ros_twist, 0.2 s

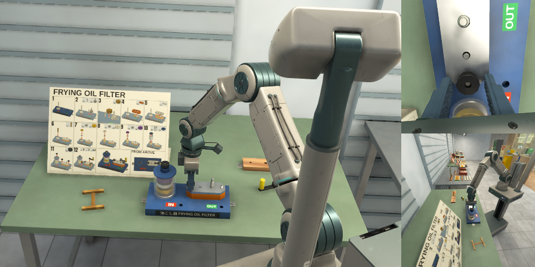R 599 62 83, -1 0 -100, -92 39 1, 40. Base. Camera -513 563 1060, 76 -36 -54, -41 -91 4

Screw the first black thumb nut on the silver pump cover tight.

twist: {linear: {x: 0.000, y: 0.000, z: 0.000}, angular: {x: 0.00, y: 0.00, z: 0.00}}
gripper: {position: 0.020}
cmd_vel: {linear: {x: 0.000, y: 0.000}, angular: {z: 0.00}}
